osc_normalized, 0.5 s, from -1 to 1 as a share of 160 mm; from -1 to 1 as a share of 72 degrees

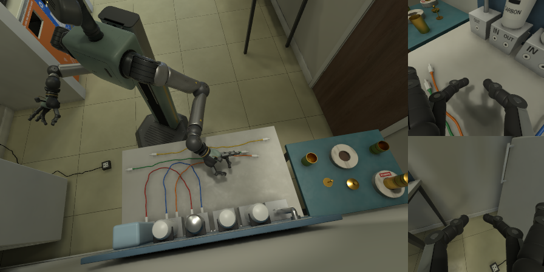R 438 -317 123, 88 32 -35, 34 -94 -1, 26, tips 0 -23 145, 23 102 129, 0 21 147, -23 103 129. L 256 731 101, 6 77 -64, 98 -18 -12, 26, tips 0 23 145, 23 -103 129, 0 -21 147, -23 -100 132. Base. Camera 515 786 1138, -34 -21 -92, -43 90 -5

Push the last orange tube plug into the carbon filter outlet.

[0.000, 0.000, 0.000, 0.000, 0.000, 0.000, 0.58, 0.000, 0.000, 0.000, 0.000, 0.000, 0.000, 0.000, 0.000, 0.000, 0.000, 0.000, 0.000, -0.686, 0.250, -0.129, 0.013, -0.077, 0.333, 0.59, 0.000, 0.000, 0.000, 0.000, 0.000, 0.000, 0.000, 0.000, 0.000, 0.000, 0.000, 0.000, 0.000, 0.000, 0.000]
